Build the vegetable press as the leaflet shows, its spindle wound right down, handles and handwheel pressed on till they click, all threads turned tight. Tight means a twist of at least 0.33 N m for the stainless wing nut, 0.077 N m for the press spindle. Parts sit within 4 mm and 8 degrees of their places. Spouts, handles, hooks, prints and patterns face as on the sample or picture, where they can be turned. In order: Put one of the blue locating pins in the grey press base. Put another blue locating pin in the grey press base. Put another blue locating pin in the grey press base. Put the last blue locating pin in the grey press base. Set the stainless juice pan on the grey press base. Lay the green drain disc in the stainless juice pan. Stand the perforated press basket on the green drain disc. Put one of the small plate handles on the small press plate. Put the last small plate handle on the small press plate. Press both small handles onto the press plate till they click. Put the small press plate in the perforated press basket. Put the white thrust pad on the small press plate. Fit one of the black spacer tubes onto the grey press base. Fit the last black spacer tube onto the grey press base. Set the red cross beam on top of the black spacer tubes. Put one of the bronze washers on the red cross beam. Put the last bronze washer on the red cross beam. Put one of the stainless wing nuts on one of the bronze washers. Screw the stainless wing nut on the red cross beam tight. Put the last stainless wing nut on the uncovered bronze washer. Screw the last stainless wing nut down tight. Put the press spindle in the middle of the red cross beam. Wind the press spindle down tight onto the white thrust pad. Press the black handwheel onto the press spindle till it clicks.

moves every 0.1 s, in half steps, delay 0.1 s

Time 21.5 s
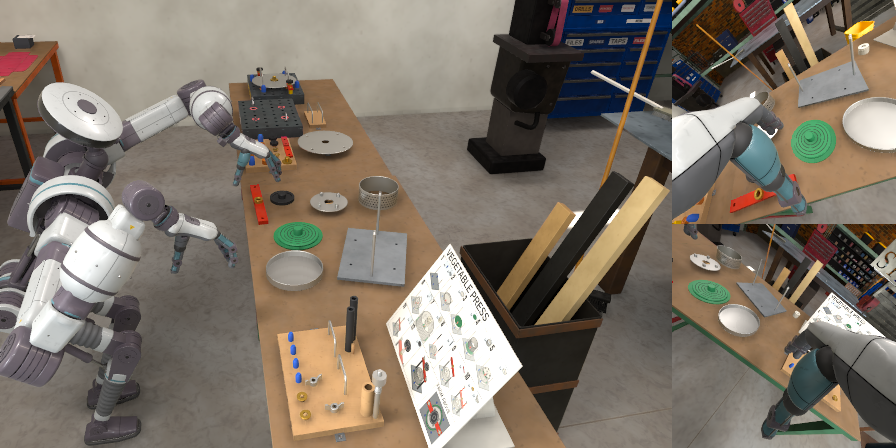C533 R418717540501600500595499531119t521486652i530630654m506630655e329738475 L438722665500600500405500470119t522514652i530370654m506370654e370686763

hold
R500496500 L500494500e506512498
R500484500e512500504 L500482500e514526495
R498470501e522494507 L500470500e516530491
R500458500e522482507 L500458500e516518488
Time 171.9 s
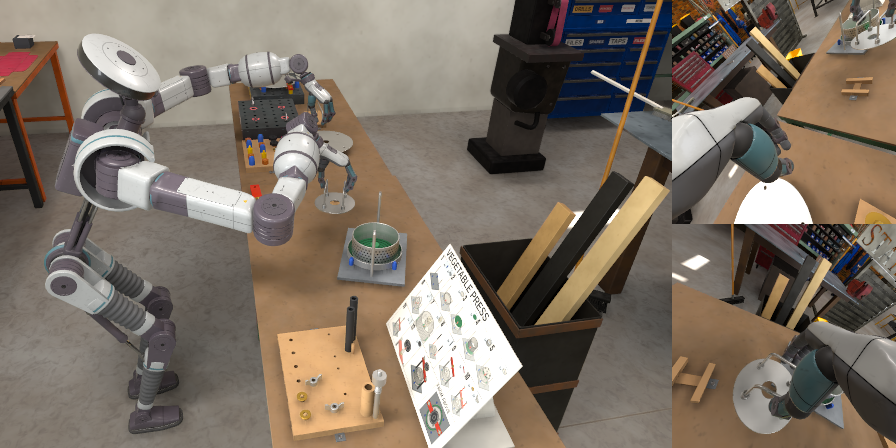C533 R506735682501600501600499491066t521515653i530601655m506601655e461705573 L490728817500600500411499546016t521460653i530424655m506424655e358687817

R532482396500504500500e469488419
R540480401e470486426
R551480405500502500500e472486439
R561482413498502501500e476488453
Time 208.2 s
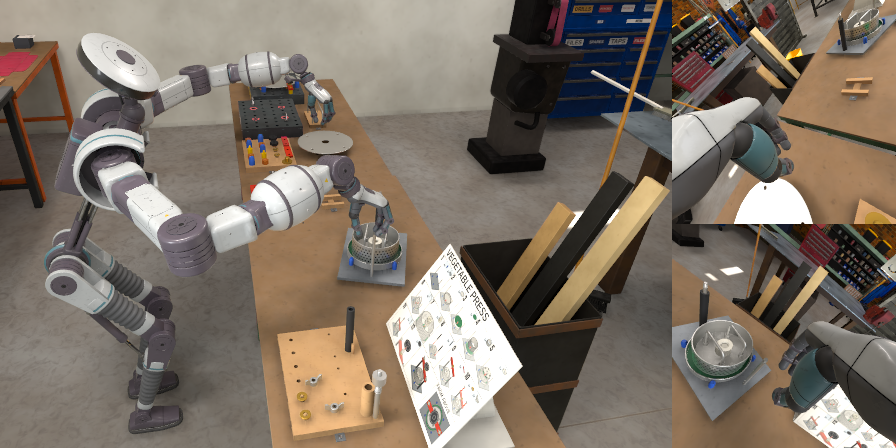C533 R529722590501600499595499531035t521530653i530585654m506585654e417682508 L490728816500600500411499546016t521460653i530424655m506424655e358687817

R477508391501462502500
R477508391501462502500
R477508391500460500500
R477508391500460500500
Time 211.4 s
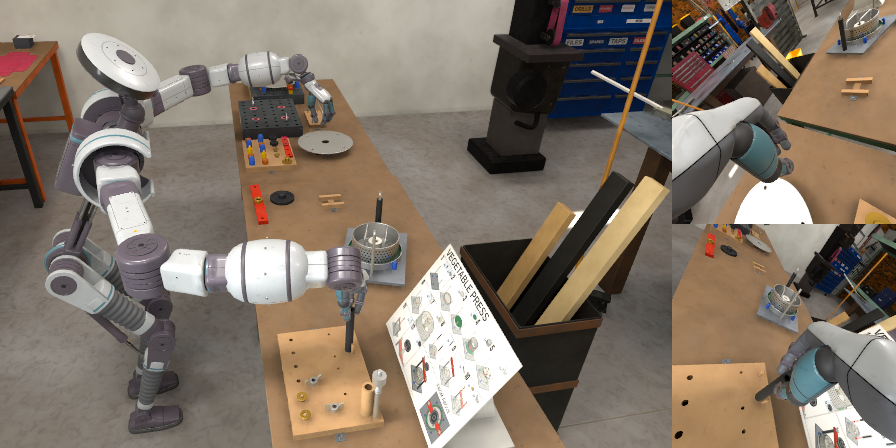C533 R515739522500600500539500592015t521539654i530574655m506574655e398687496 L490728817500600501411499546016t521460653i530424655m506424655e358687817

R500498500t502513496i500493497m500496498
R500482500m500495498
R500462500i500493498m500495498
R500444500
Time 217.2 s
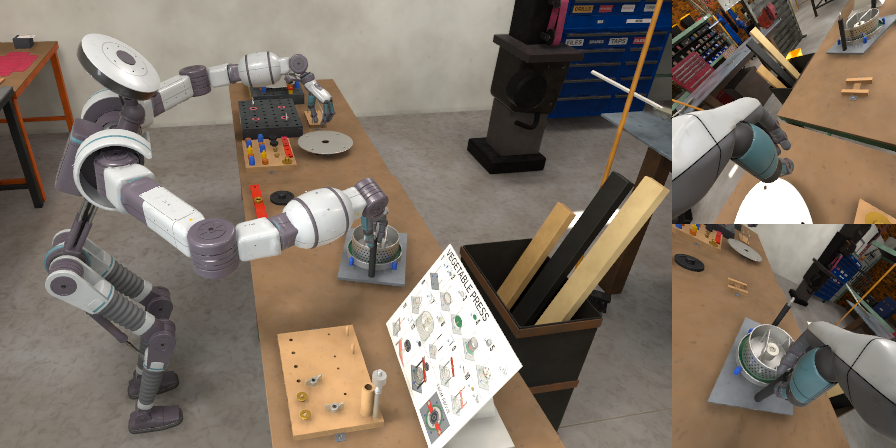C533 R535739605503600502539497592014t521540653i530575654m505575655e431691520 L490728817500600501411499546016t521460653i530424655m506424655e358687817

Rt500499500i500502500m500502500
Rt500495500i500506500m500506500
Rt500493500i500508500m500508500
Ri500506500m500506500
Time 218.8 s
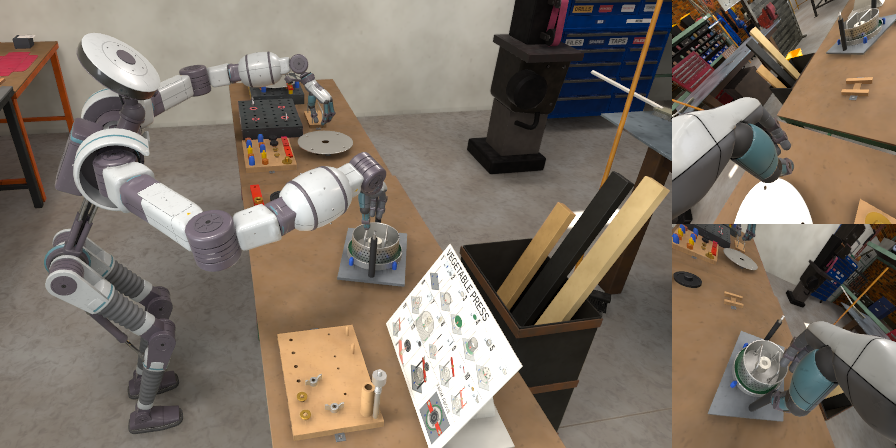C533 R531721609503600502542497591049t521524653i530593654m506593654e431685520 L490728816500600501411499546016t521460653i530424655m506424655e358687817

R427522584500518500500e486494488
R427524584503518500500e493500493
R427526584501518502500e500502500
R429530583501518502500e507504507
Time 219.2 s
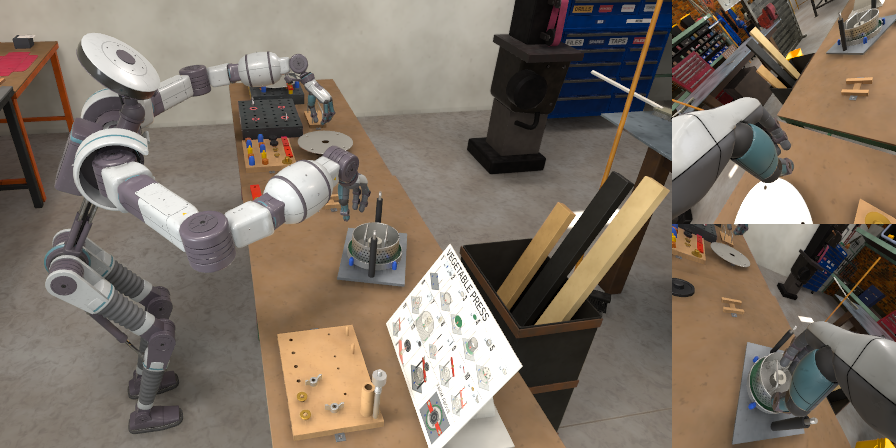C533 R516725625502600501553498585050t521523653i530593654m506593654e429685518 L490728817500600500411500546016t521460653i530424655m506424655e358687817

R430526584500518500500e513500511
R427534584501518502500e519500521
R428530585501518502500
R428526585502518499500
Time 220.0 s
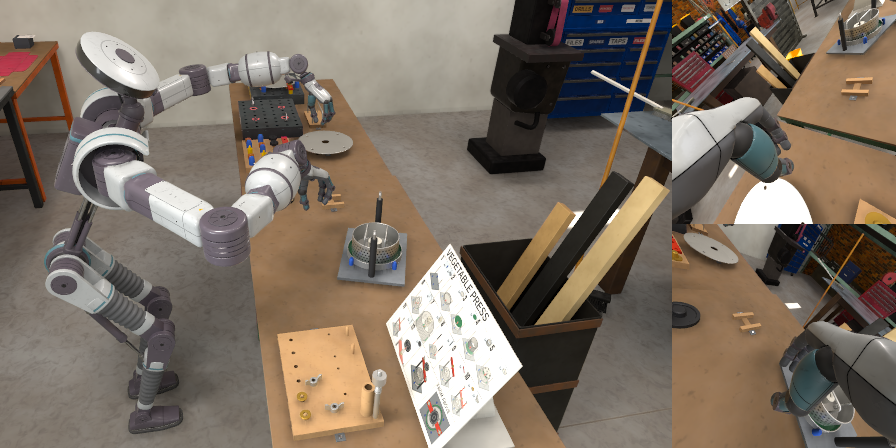C533 R485738659501600501574498568050t521523653i530593654m506593654e439687528 L490728816500600501411499546016t521460653i530424655m506424655e358686817

R427530584498518501500e557512577
R429530583500518503500e558514589
R427532584501518502500e557518597
R430530584500518500500e555518606
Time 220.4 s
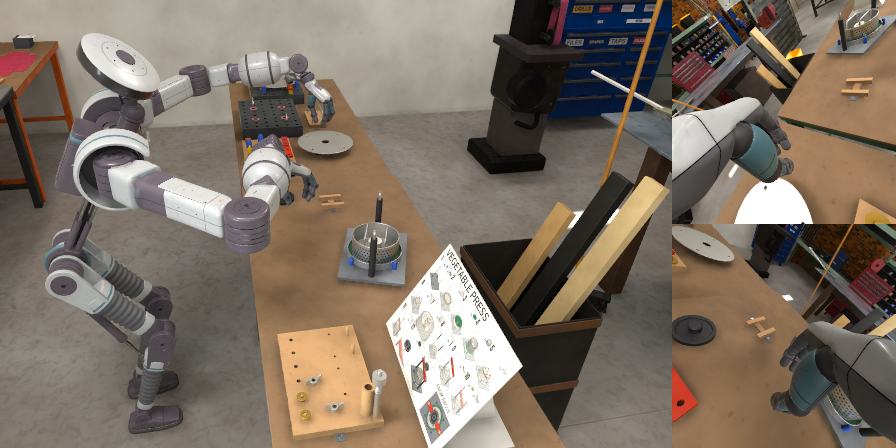C533 R469744676501600501582499557050t521523653i530593654m506593654e450689544 L490728816500600501411499546016t521460653i530424655m506424655e358687817

R427530584500518500500e552524615
R429532583498518501500e547524626
R429532583498518501500e542526632
R430534584500518500500e534528638
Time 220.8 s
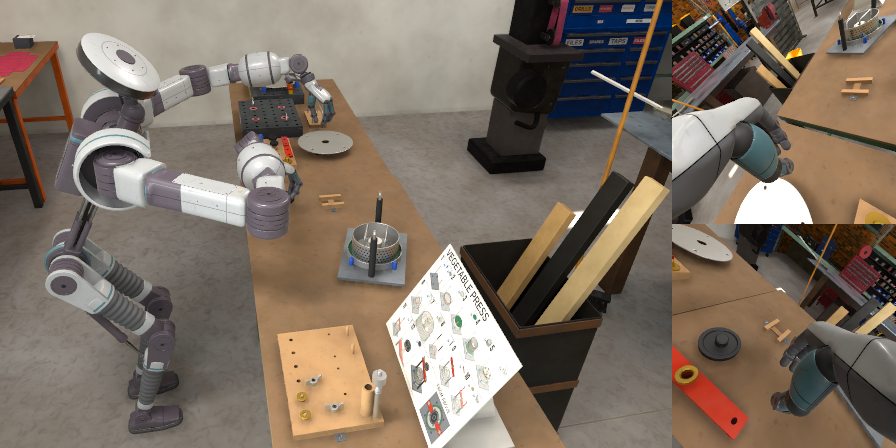C533 R454751693500600501589499545050t521523653i530593654m506593654e460694568 L490728816500600501411499546016t521460653i530424655m506424655e358687817

R429536583500518500500e525534639
R430536581500518500500e515536639
R434540576500516500500e505540631
R441540569500514500500e497538617
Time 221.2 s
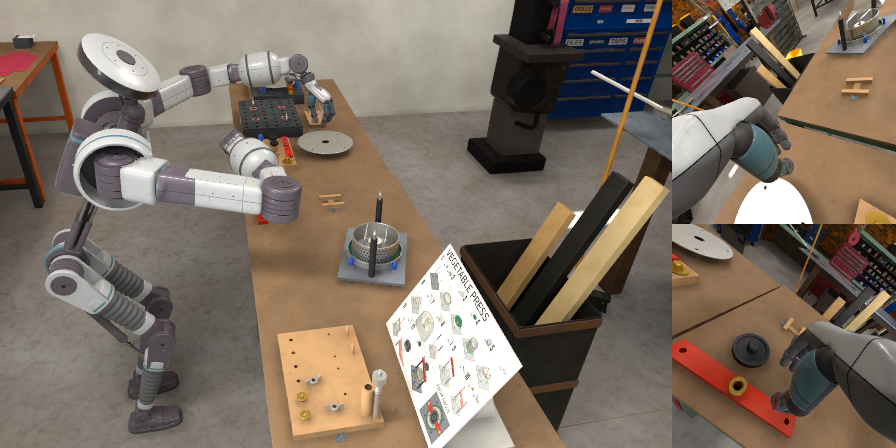C533 R439758710500600501595500533050t521523653i530593654m506593654e465700597 L490728817500600501411499546016t521460653i530424655m506424655e358687817

R459536549500510500500
R475528527500506500500
R490514510
R497504502
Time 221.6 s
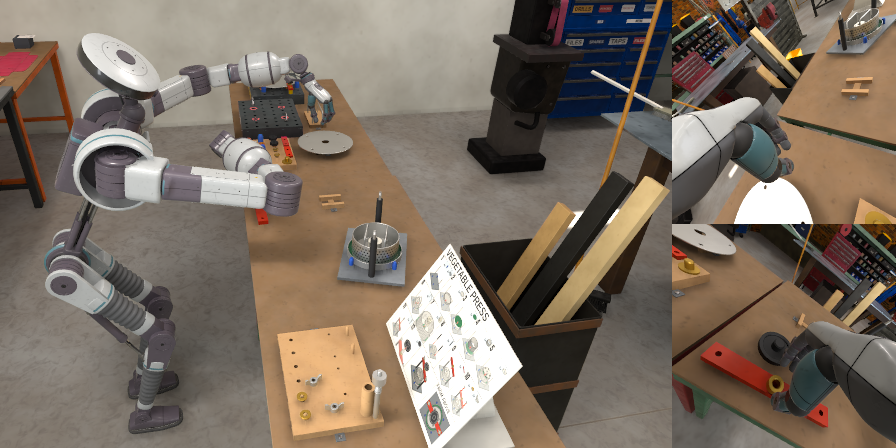C533 R430765721500600501597500525050t521523653i530593654m506593654e464707615 L490728817500600501411499546016t521460653i530424655m506424655e358687817

R500500500
hold
hold
hold
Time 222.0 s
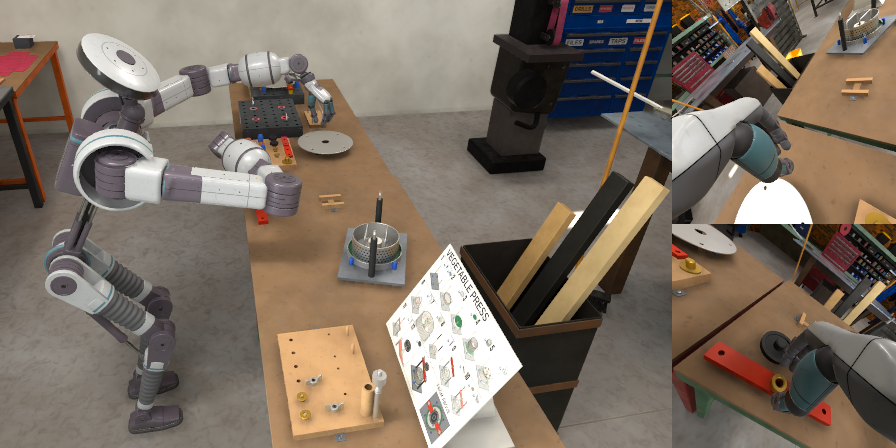C533 R429766721500600501597500525050t521523653i530593654m506593654e464708616 L490728816500600501411499546016t521460653i530424655m506424655e358687817

R503512498498502501500
R503522498
R503534498
R502536499e498514497
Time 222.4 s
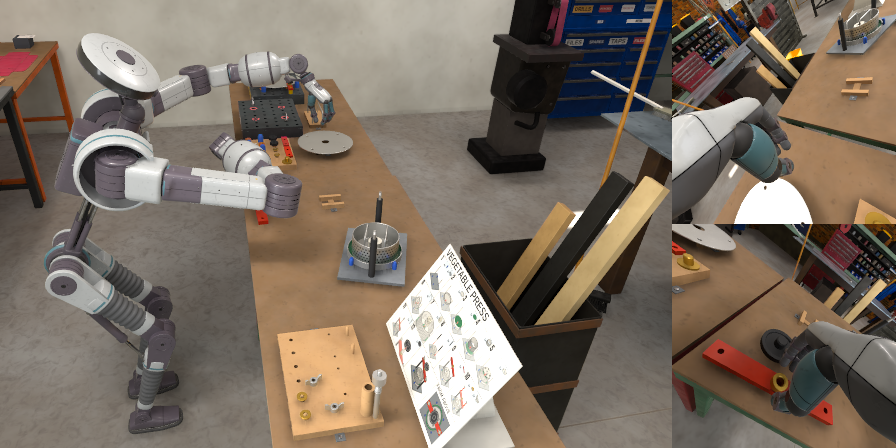C533 R429768721499600500597501524050t521523653i530593654m506593654e464709616 L490728816500600501411499546016t521460653i530424655m506424655e358687817

R500532500
R498520501t500502500i500499500m500498500
R500512500t500505500i500496500m500495500
R500506500
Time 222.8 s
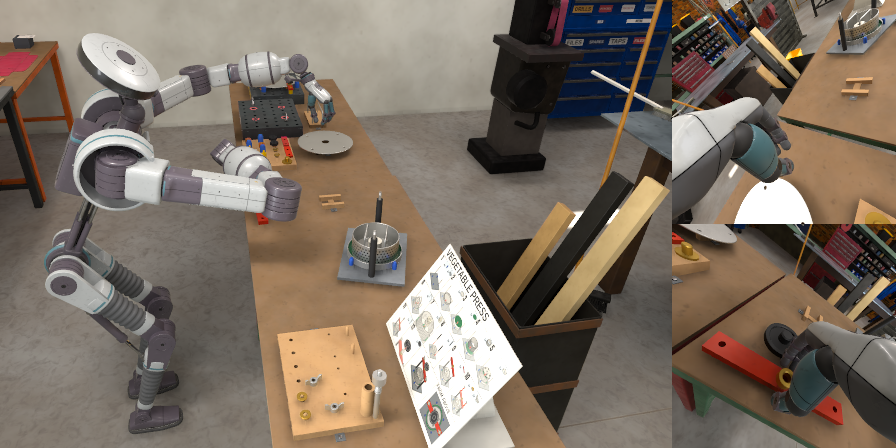C533 R430774721499600500597501524050t521523653i530593654m506593654e463712616 L490728817500600501411499546016t521460653i530424655m506424655e358687817

Rt500504500i500496500m500495500
Rt500503500i500496500m500495500
Rt500503500i500496500m500495500
Rt500503500i500496500m500499500
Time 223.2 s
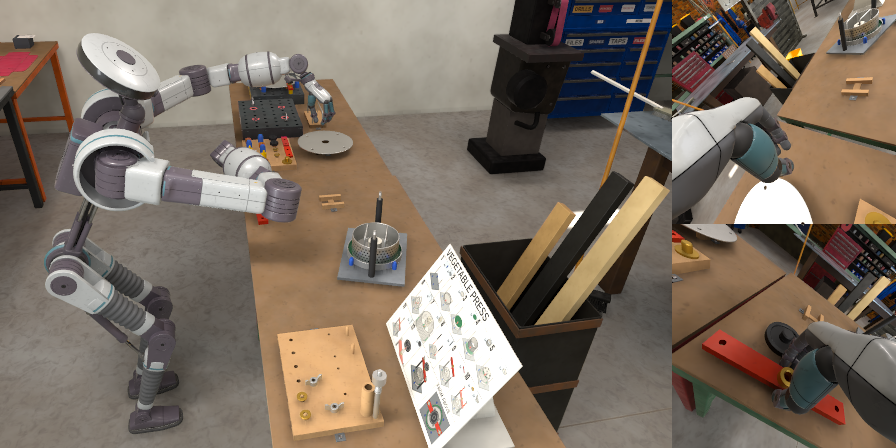C533 R430775721499600500597501524040t521528653i530588654m506587655e463713616 L490728816500600501411499546016t521460653i530424655m506424655e358687817

Rt500503500i500496500
Rt500499500i500496500
Rt501512497i500493498m500494498
Rt502526493i500484496m500490497
Rt504538487i500477492m500486495
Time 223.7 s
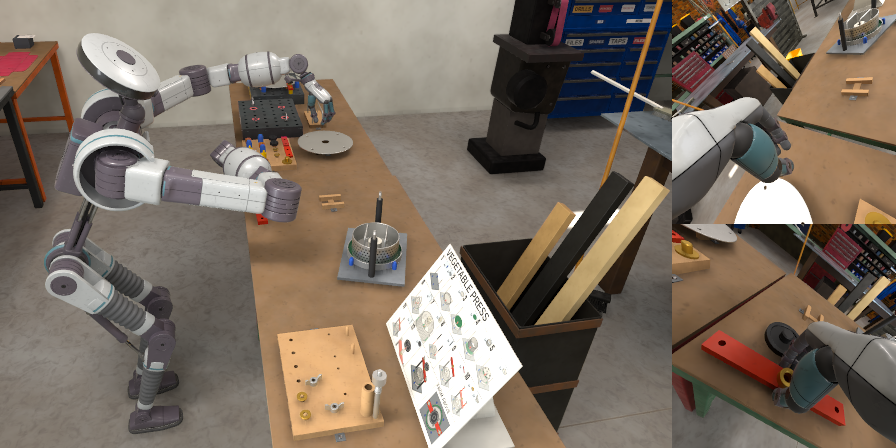C533 R430775721499600500597501524034t522531653i530584654m506585654e463713616 L490728816500600501411499546016t521460653i530424655m506424655e358687817

Rt504536488
Rt504536487i499477492m501486495
hold
R500498500
R500488500
R502478499
R508464494
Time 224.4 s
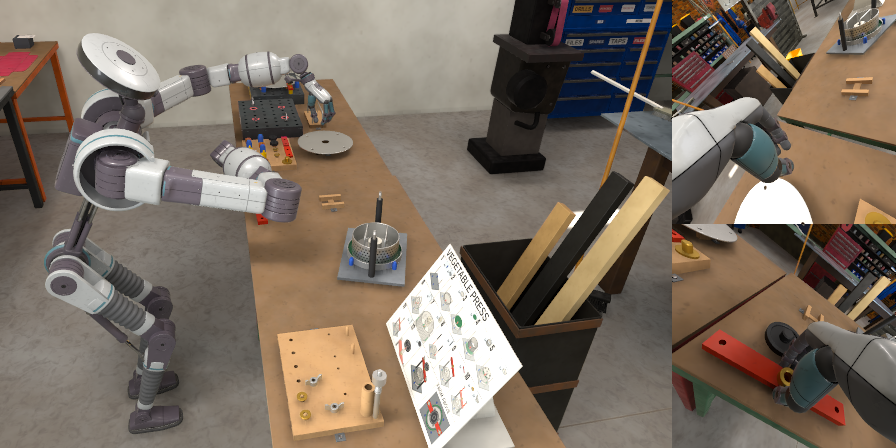C533 R429775721499600500597501524032t522532653i529584654m506584654e463713616 L490728817500600501411499546016t521460653i530424655m506424655e358687817

R517454486502502499500e507472478
R537442469500504500500e509462457
R555440453500506500500e508458435
R572442442500508500500e505458418
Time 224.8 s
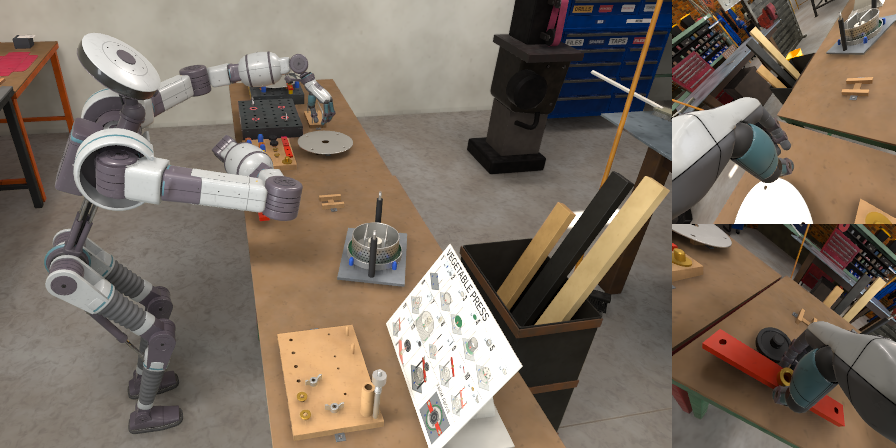C533 R433768718499600500597501523032t522532653i529584654m506584654e464708611 L490728817500600500411500546016t521460653i530424655m506424655e358687817

R576448438500508500500e502460410
R580450436500508500500e497462409
R579450434500508500500e492466413
R579452434499508498500e490466414
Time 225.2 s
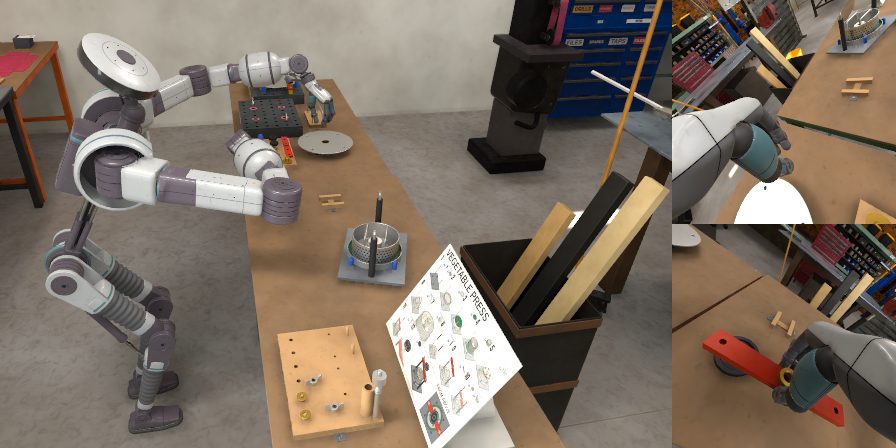C533 R450758706499600501598501517032t522532653i529584654m506584654e465701593 L490728816500600501411499546016t521460653i530424655m506424655e358687817

R577454436499508498500e488466420
R579454434499508498500e484466423
R579454434500508500500e481470425
R580454433500508500500e479474432
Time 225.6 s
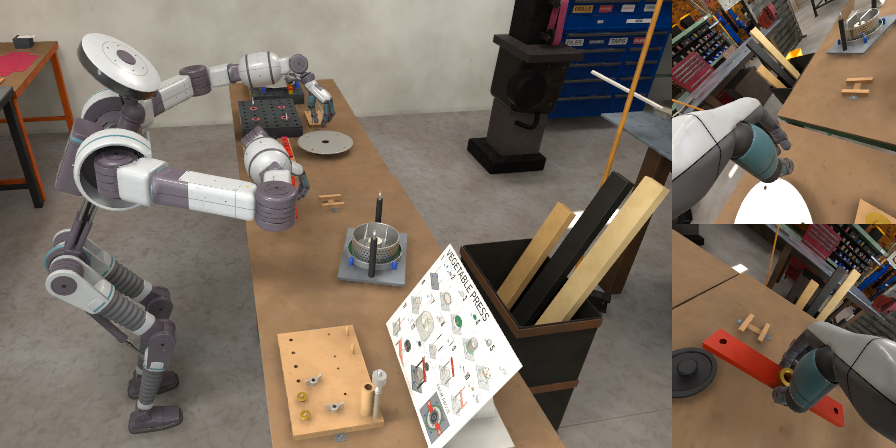C533 R466750693499600500599501512032t522532653i529584654m506584654e463694576 L490728817500600501411499546016t521460653i530424655m506424655e358687817

R579454434500508500500e478476435
R580454436500510497500e478476442
R578456437500508497500e478478445
R580454436499508498500t502536487e479478449
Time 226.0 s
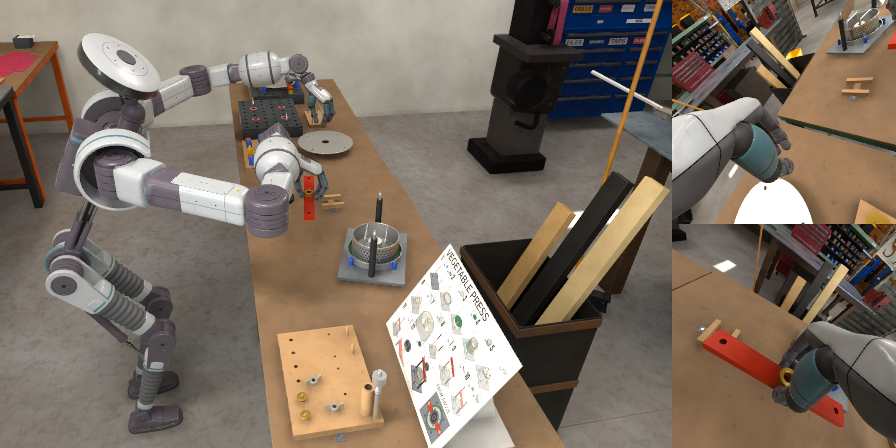C533 R484742679499600500600501506032t522532653i529584654m506584654e458690561 L490728816500600501411499546016t521460653i530424655m506424655e358687817

R579454434500508500500e478480452
R579454434500508500500e479482456
R579454434499508498500e482484464
R579454434500510497500e484482470
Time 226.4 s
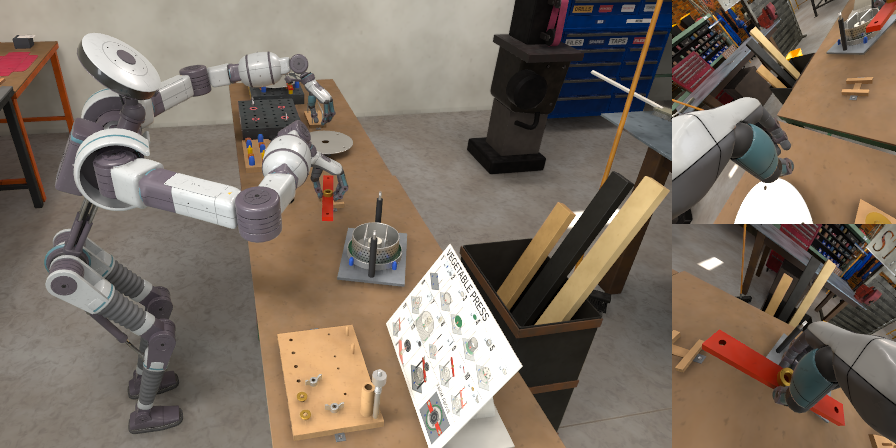C533 R501734666499600500600501500032t521532653i529584654m506584654e454686552 L490728817500600501411499546016t521460653i530424655m506424655e358687817

R579454434500510497500e485482476
R579454434499508498500e487484478
R579458434499508498500e489488481
R579464434499508498500e491492484
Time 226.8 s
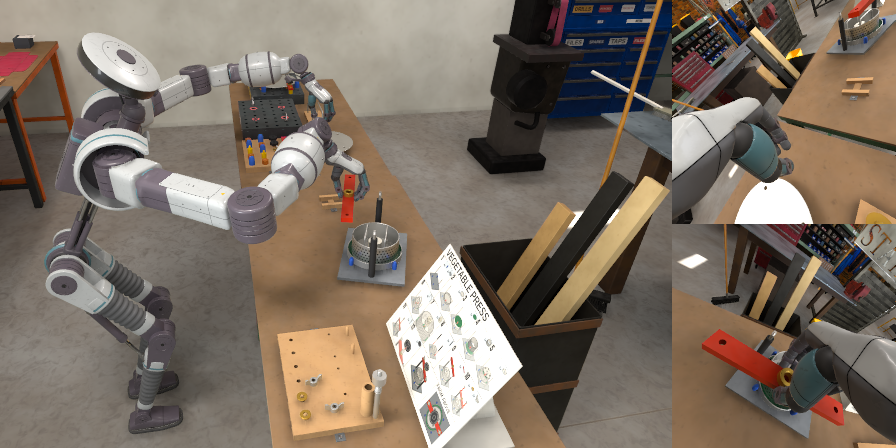C533 R519726653500600500600500494032t521532653i529584654m506584654e451683546 L490728817500600501411500546016t521460653i530424655m506424655e358686817

R580462436500508497500e494488492
R570468443499508498500e495490493
R557478452499506498500e497494495
R532498470499504498500e499502498
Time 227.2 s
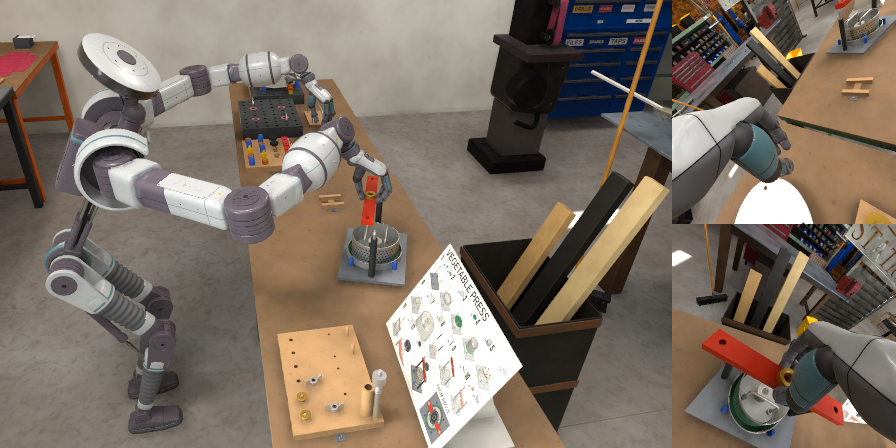C533 R536720640500600500599500488032t521532653i529584654m506584654e450681544 L490728816500600501411500546016t521460653i530424655m506424655e358687817

R515504487e498504497
R502504499e499502498
hold
hold
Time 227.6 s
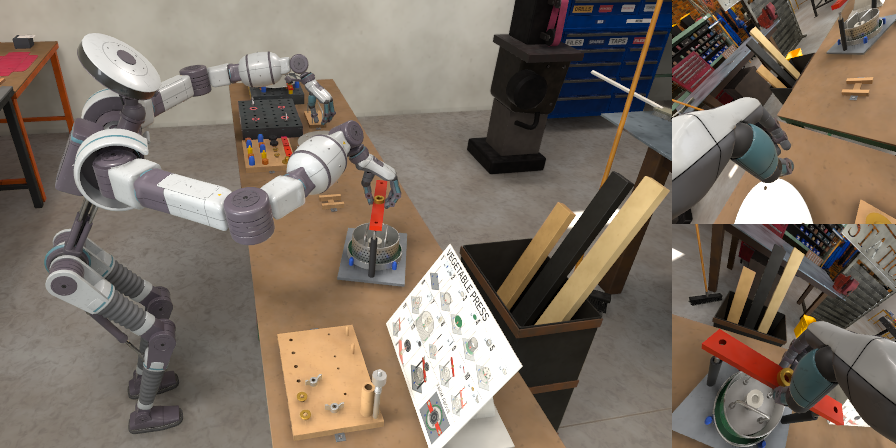C533 R541722636500600500599500486032t521532653i529584654m506584654e450682544 L490728816499600501411499546016t521460653i530424655m506424655e358687817

hold
R497492500
hold
hold
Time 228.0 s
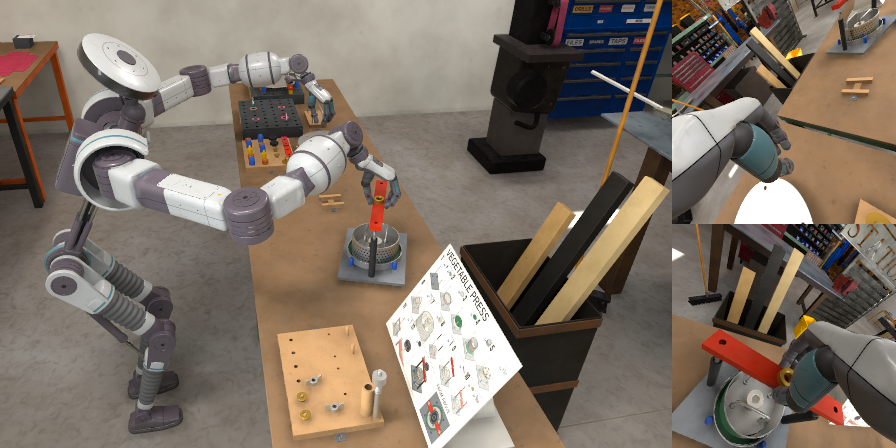C533 R541722636501600500599499486032t521532653i529584654m506584654e450682544 L490728816500600501411499546016t521460653i530424655m506424655e358687817

hold
R496490501
hold
R496488501
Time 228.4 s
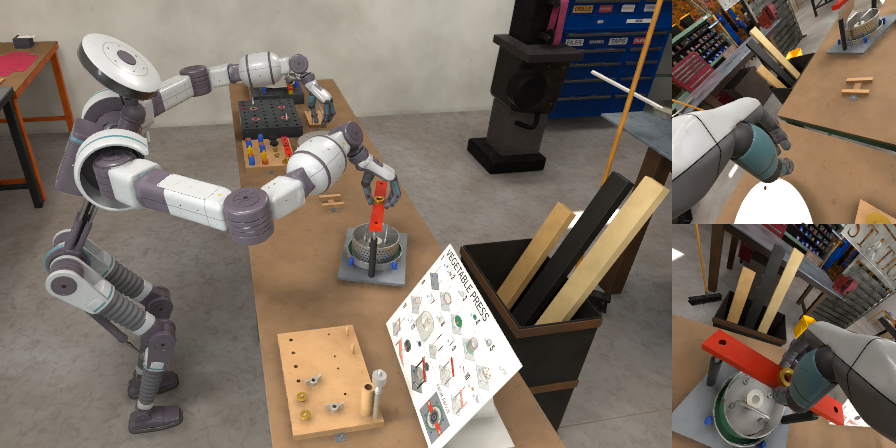C533 R541722636501600500599499486032t521532653i529584654m506584654e449682544 L490728816500600501411499546016t521460653i530424655m506424655e358687817

hold
hold
hold
R498498501500500503500
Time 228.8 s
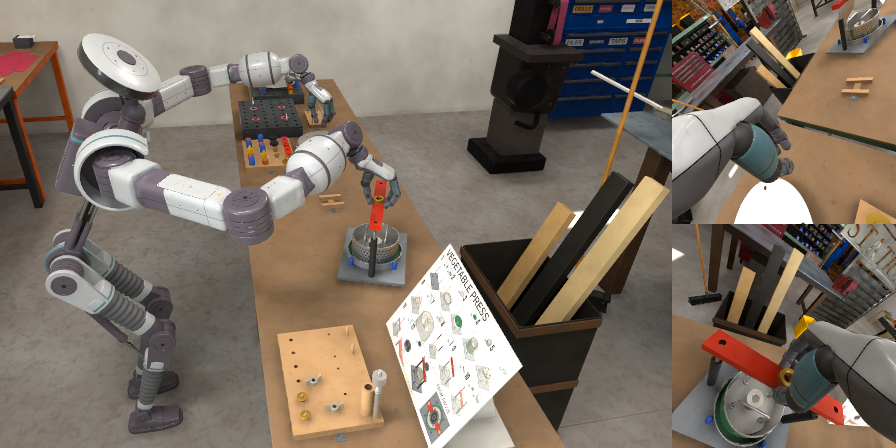C533 R540722636501600500599499486032t521532653i529584654m506584654e449682543 L490728816500600501411499546016t521460653i530424655m506424655e358687817

R498504501
R498508501500500503500
R498504501498500501500
R498500501
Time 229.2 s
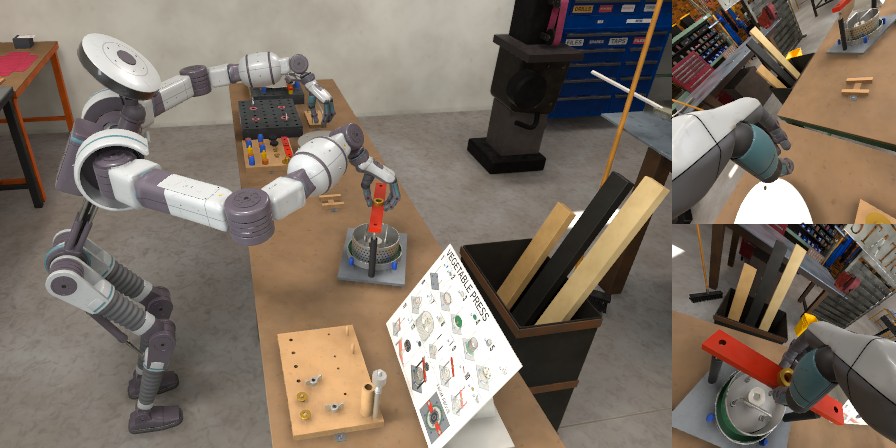C533 R540725636498600499599501486032t521532653i529584654m506584654e450683544 L490728816500600501411499546016t521460653i530424655m506424655e358687817

R496496501
R496500501
R497506500
R497518500e499504498
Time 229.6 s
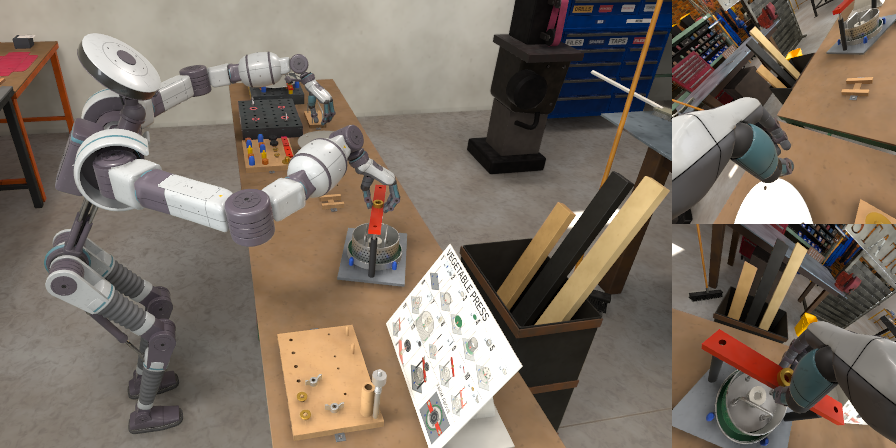C533 R540726636499600499599501486032t521532653i529584654m506584654e450684544 L490728816500600501411499546016t521460653i530424655m506424655e358687817

R498524501e499506498
R498522501e500506500
R497514500e500506500
R497502500e500502500
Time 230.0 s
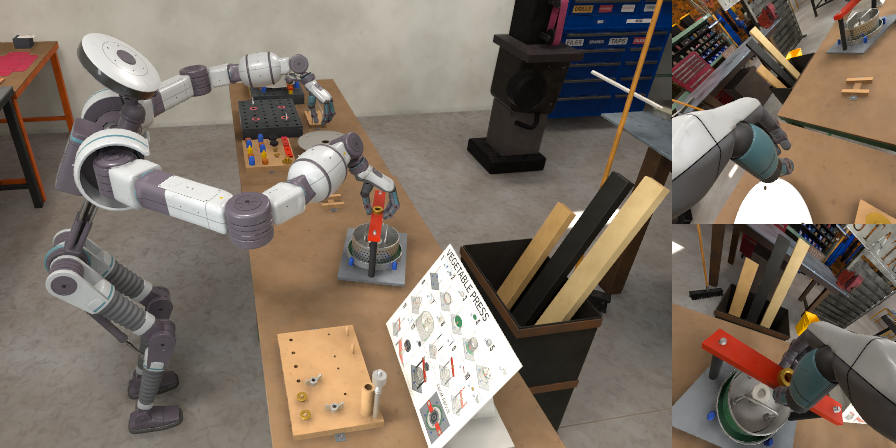C533 R540733636498600499599502486032t521532653i529584654m506584654e450686544 L490728816499600501411499546016t521460653i530424655m506424655e358687817

Re500498500
hold
hold
R500500500t503528492i500482495m500490497
Rt501510498i500494499m500496499
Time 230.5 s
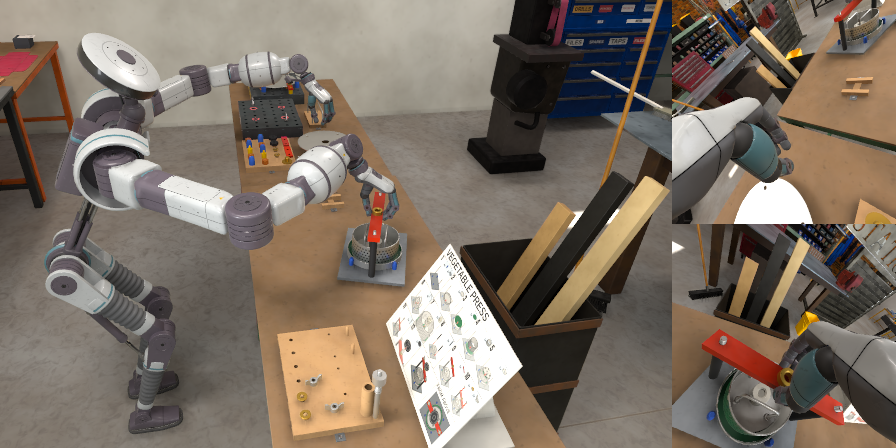C533 R540733636499600499599501486032t521532653i529584654m506584654e450686544 L490728816500600501411499546016t521460653i530424655m506424655e358687817

R497502500t500499500i500501500m500501500
hold
Ri500501500m500501500
R500502500t500499500m500501500
Rt500498500i500502500m500503500
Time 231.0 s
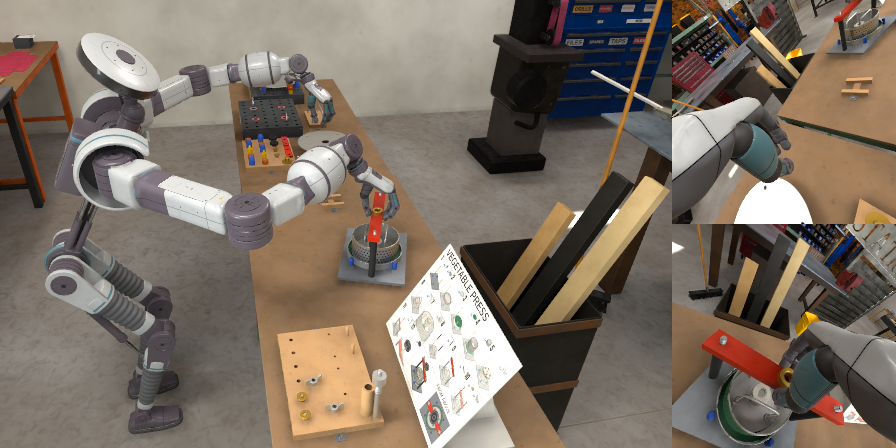C533 R540733636499600499599501486036t521530653i530586654m506587655e450686544 L490728816500600501411499546016t521460653i530424655m506424655e358687817

Rt500494500i500506500m500505500
Ri500507500
Rt500497500i500504500m500502500
Ri501500500
R502500499t500501500i500498500
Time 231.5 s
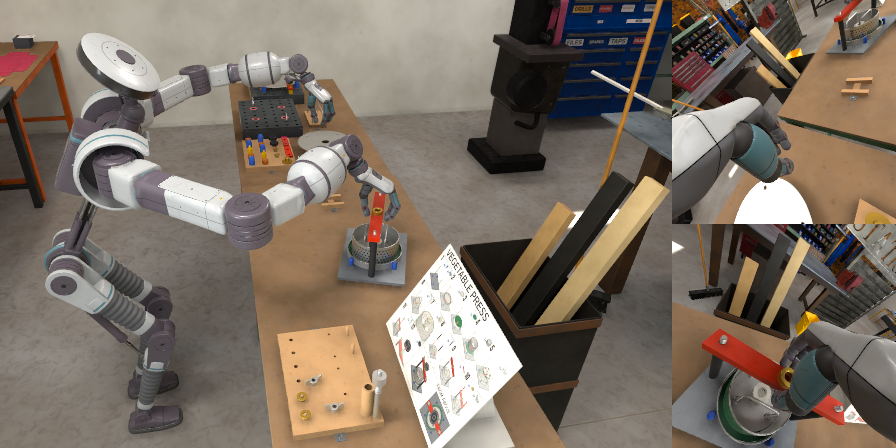C533 R540734636499600499599501486046t521525653i530592654m506591655e450686544 L490728816500600501411499546016t521460653i530424655m506424655e358687817

Ri500498500
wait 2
R500490500
R500476500
R501462502
R500456500
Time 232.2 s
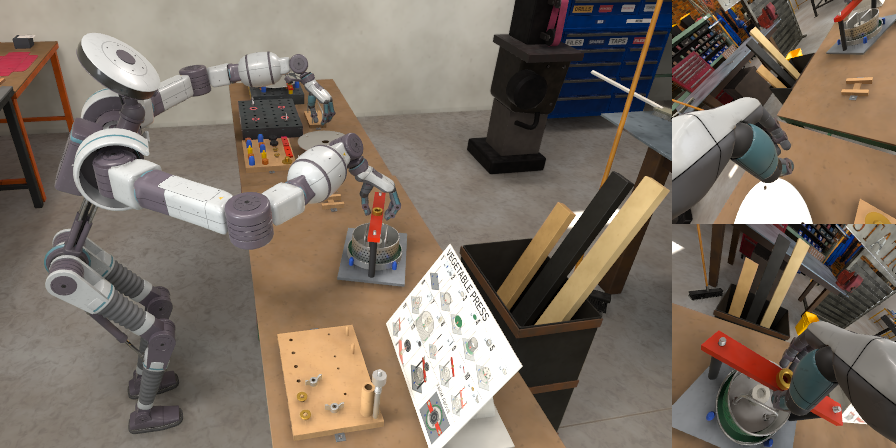C533 R540732636499600499599501486045t521526653i530590654m506591655e450686544 L490728816500600501411499546016t521460653i530424655m506424655e358687817

R500462500e501480502
R500472500
R500486500
hold
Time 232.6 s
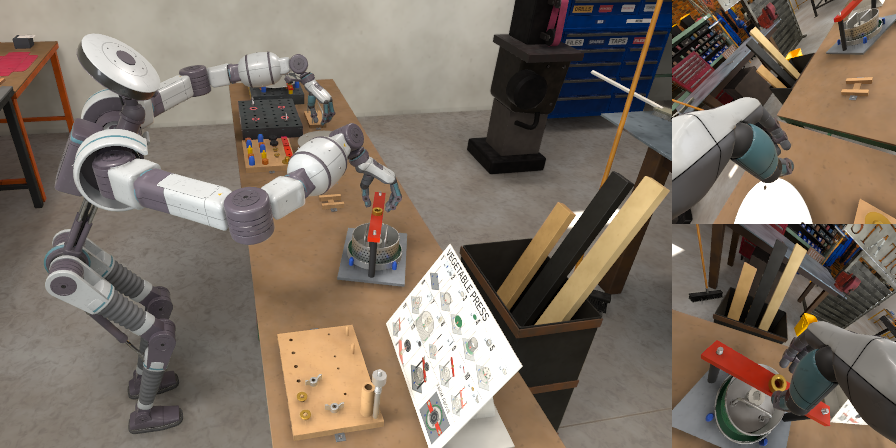C533 R540724636499600499599501486045t521526653i530590654m506591655e450683544 L490728816500600501411499546016t521460653i530424655m506424655e358687817

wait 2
Rm500499500
Rt500496501i499506501m500494497
Rt500484502i497518502m500479484
Rt500471501i494527501m501470465
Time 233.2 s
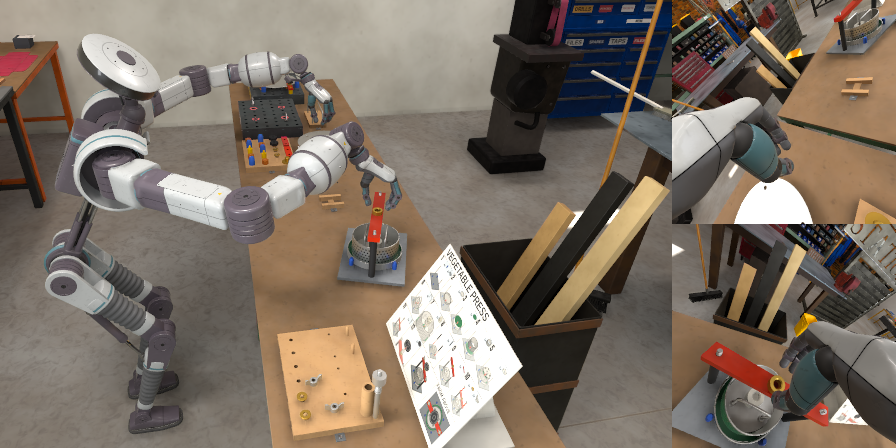C533 R540723636499600499599501486045t521525653i530591655m506590654e450682544 L490728816500600501411499546016t521460653i530424655m506424655e358687817

Rt500466498i493532497m502471447
Rt501475497m502483460
Rm501497478
Rm501498492
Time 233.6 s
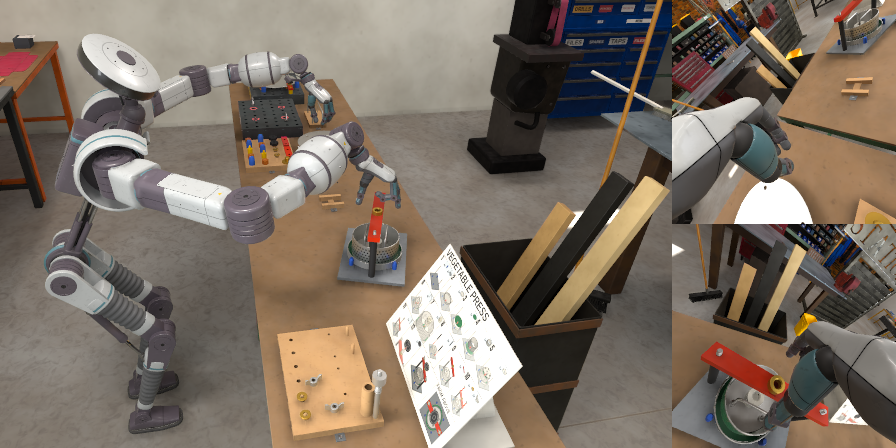C533 R540723636499600499599501486080t521491653i523626654m508555603e450682544 L490728816500600501411499546016t521460653i530424655m506424655e358687817

Rt500499500m500500494
hold
hold
hold
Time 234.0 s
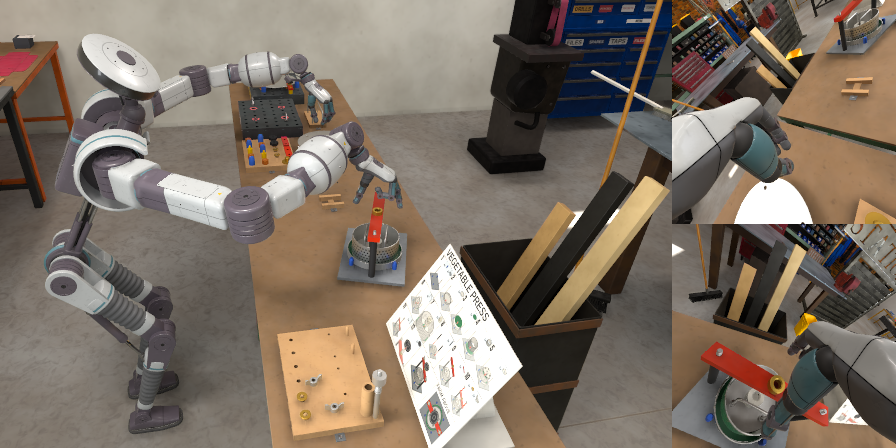C533 R540723636499600499599501486085t522486652i522629653m508554594e450682544 L490728816500600501411499546016t521460653i530424655m506424655e358687817

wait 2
R494494485500502500500t500504501i500492502
R487492465500504500500t500507502i500488502
R477496436500506500500t500510501i500486501
R468508413500508500500t499511500i499488500
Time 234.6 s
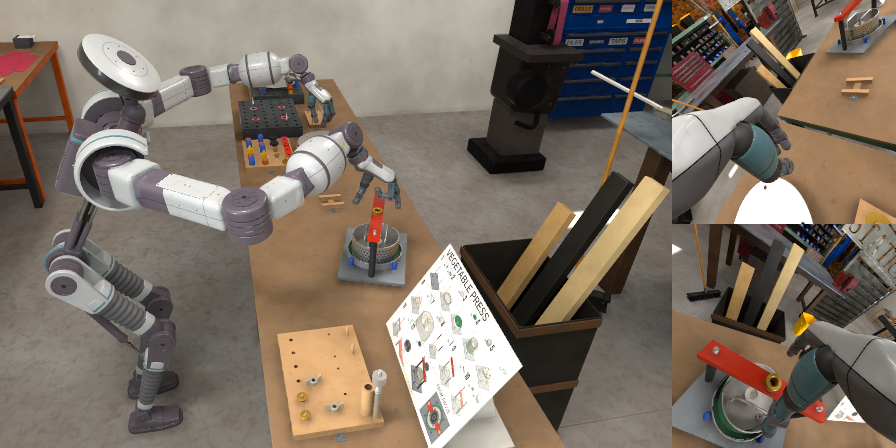C533 R539722633499600499599501485079t522489653i522622654m508554593e448682542 L490728817500600500411499546016t521460653i530424655m506424655e358687817

R462518397500510500500t499510500i499489500e441506424
R462522395502510499500t500506499i500489498e436506423
R460524396502510499500t500503498i501489492e432506425
R459532397501510502500t500505500i502490487e429512428
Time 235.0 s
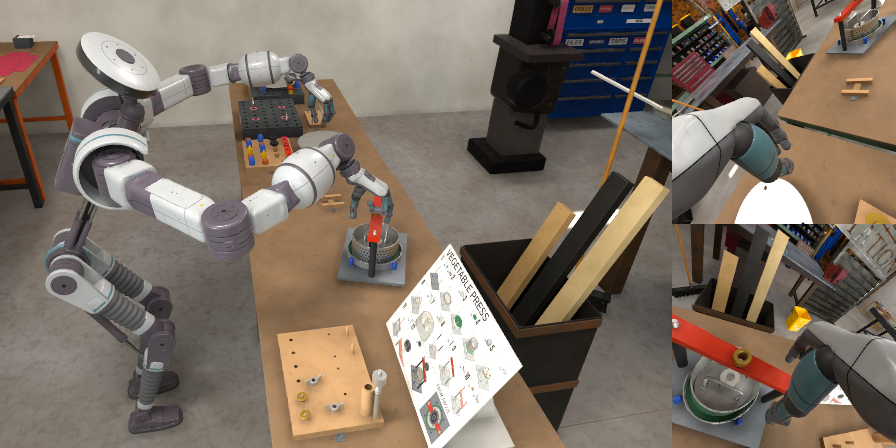C533 R533725613500600499598500479058t521502654i521607654m508554593e437683526 L490727816500600501411500546016t521460653i530424655m506424655e358686817

R462526397500510500500t500508500i503491484
R463528396500510500500t500509498i502491488
R460532396498510501500t501510492i501496493
R462528395498510501500t502511486i501497498
